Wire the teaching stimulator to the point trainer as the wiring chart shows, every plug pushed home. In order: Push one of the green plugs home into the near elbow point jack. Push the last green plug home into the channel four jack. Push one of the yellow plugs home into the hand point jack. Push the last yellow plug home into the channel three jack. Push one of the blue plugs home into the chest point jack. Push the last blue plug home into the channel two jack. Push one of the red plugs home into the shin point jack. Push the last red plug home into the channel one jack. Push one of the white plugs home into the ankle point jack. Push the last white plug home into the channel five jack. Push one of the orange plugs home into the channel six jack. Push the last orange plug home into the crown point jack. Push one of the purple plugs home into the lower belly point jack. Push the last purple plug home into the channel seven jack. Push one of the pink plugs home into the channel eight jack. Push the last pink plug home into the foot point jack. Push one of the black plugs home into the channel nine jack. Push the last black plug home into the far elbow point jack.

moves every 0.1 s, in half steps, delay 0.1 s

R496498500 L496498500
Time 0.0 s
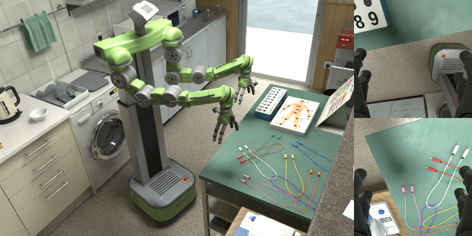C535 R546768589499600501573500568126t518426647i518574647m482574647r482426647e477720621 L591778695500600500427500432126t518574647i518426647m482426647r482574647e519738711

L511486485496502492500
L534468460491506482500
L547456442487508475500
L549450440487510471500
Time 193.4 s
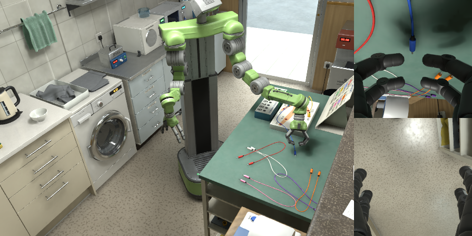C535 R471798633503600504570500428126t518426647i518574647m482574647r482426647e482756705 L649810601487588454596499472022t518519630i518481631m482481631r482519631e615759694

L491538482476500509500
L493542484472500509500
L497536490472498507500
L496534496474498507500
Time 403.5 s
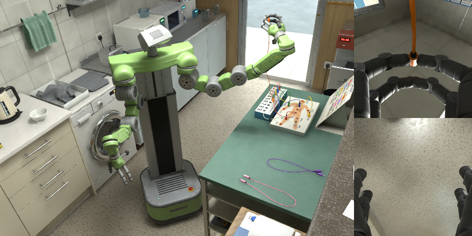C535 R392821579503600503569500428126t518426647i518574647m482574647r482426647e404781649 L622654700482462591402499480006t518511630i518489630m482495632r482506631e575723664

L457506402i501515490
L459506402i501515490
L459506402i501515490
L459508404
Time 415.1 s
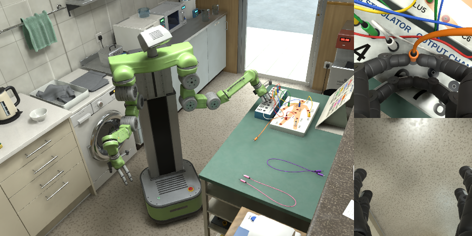C535 R392821579503600503569500428126t518426647i518574647m482574647r482426647e404781649 L638807719553585498497500400006t519511631i518489630m482495632r482506632e537784700

Lt500497499i502504498m500508495r500492496
L496500500t500494497i502509495m500513492r500487493
L494500500t500491494i502514491m500518487r500482488
L496502502500500504500t500489493i502517489m500521485r500480486
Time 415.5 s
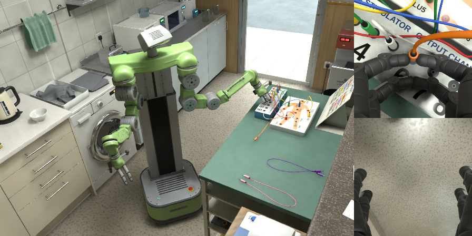C535 R392821579503600503569500428126t518426647i518574647m482574647r482426647e404781649 L638807719553585498497500400006t519511631i518489630m482495632r482506632e537784700

L498504502500500508500i502517489
L498506500500500510500t500493496i502512494m500515490r500486491
L498508500501500510500t500492495i502513493m500516489r500485490
L498510502500500510500t500490494i502515491m500518487r500482488
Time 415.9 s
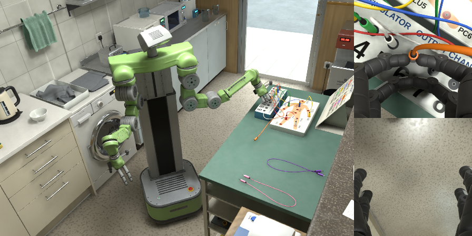C535 R392821579503600503569500428126t518426647i518574647m482574647r482426647e404781649 L638807719547588499497500400006t519511630i518489630m482496632r482506632e539782701

L498512502500500510500t500489493i502517489m500520485r500480486
Lt500487492i502519487m500522483r500478484
L496510500500502504500t499486490i502521485m500524481r500476482
Li502522484m500525480r500476481
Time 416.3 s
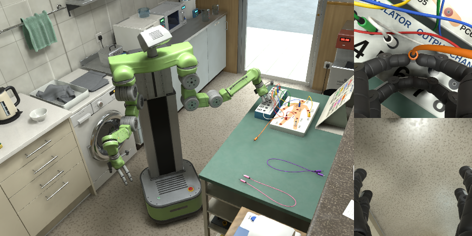C535 R392821579503600504569500428126t518426647i518574647m482574647r482426647e404781649 L638808719544590499496500400006t518510630i518488630m482496632r482505631e541780701

Li502522484
Lt501486490i502522484
Li502522484
Li502522484
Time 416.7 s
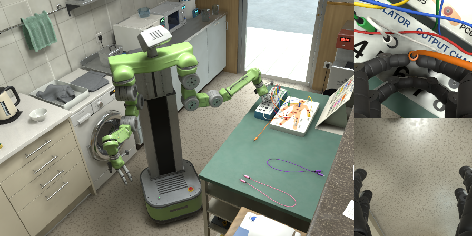C535 R392821579503600503569500428126t518426647i518574647m482574647r482426647e404781649 L638808719544590498496500400006t518511631i518489630m482496631r482505631e542780701

Li502522485
Li502522485
Lt500490493i501515491m500517488r500483489
L498506502t500498499i500504498m500505498r500495498
L498500502500500504500t500501500i500499500m500500501r500500501
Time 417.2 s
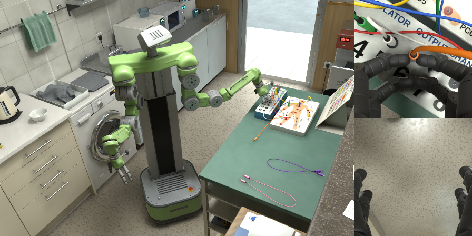C535 R392821579503600504569500428126t518426647i518574647m482574647r482426647e404781649 L638808719544590498496500400006t518511631i518489630m482496632r482506631e542780701

L500490500499500516500t500502500m500499500r500501500
L506480500501500526500t500503500i500497500m500498499r500501499
L508472502501500530500t500503500i500497500m500498499r500501499
L504472502501500528500t500506500i500493500m500492499r500508499
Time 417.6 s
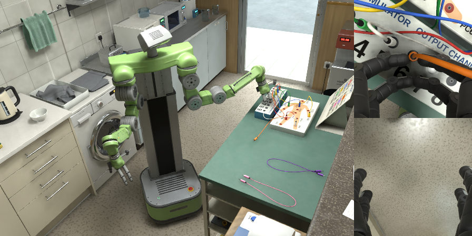C535 R392821579503600504569500428126t518426647i518574647m482574647r482426647e404781649 L638804719525597499496500400012t518514631i518486630m482493632r482508632e551770702

L500482500501500516500m500490499r500508499
L498492500t500501499i500497500m500492499
Li500501501
Lt500493500i500503501m500505500r500495500
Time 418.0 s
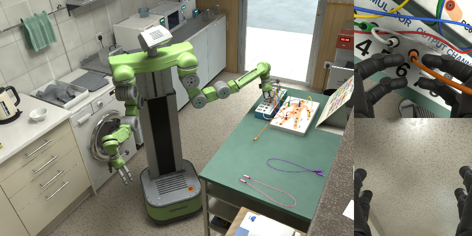C535 R392821579503600504569500428126t518426647i518574647m482574647r482426647e404781649 L638802719520598499496500400018t518516630i518482630m482484631r482516631e554766703

Lt500493500i500504500m500505500r500495500
Li500505500m500505500r500495500
Li500505500
Lt500502500i500502500r500499500
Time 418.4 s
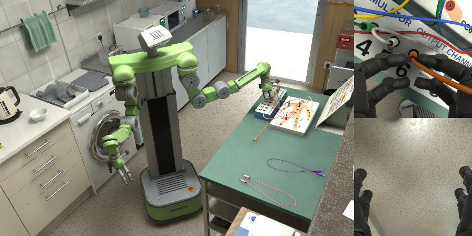C535 R392821579503600503569500428126t518426647i518574647m482574647r482426647e404781649 L638803719520598499496500400007t518510630i518487631m482489631r482510631e554766703

Lt500498498i500504497m500506497r500494497
L498502500t500497498i500505497m500507497r500493497
L498512500i500505497m500507496r500494496
L496524500t500497499i500505498m500505497r500495497
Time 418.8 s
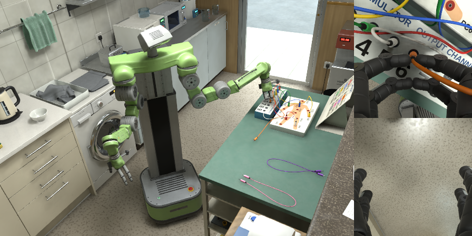C535 R392821579503600503569500428126t518426647i518574647m482574647r482426647e404781649 L638803719521598499496500400003t518509628i518490628m482494629r482506629e554766703

L494534502t500498500i500504499m500504498r500496498
L496538502
L498534502t500497500i500505499m500505498r500495498
hold
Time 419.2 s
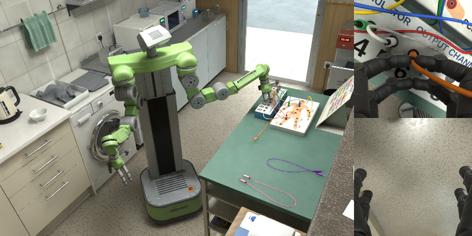C535 R392821579503600504569500428126t518426647i518574647m482574647r482426647e404781649 L638805719523597500496501400004t518509627i518489627m482494629r482506629e553768702

Li500507499m500506497r500494497
hold
L498524502
L498514502t500500502i500503501m500501499r500499499
L498502502t500505504i500497503m500493501r500507501
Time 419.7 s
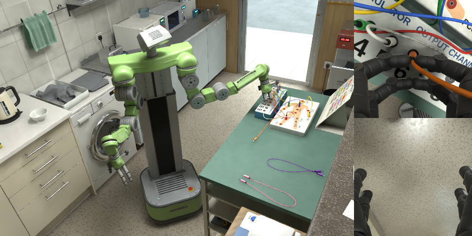C535 R392821579503600504569500428126t518426647i518574647m482574647r482426647e404781649 L638805719522598500496500400003t518509627i518489627m482494629r482506629e553768702

L498492502t500508504i500494504m500489502r500511502
L498480500t500506503i500495503m500493501r500508501
L498464500t500507502i500493502m500492501r500508501
L498456498500500498500t500504500i500496500
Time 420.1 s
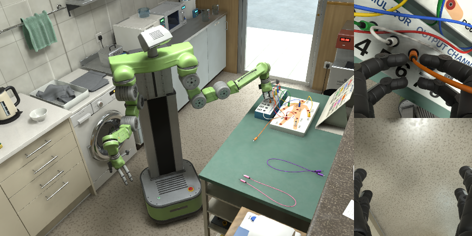C535 R392821579503600503569501428126t518426647i518574647m482574647r482426647e404781649 L638801719520598499496500400016t518516631i518484631m482485630r482516630e554765703

L496450494
L493452484e500478494
L491452472500500498500e497482488
L488456459e491486482
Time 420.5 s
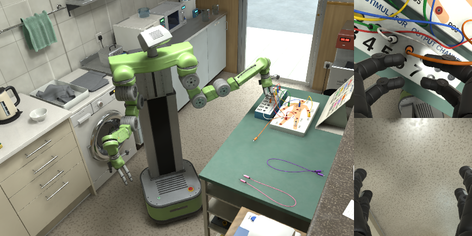C535 R392821579503600503569500428126t518426647i518574647m482574647r482426647e404781649 L637791715522597500496501400022t518519630i518481631m482481631r482519631e554760701

L481466445498500498500
L479476435498500498500
L478486429
L477492435500500500500e481504471
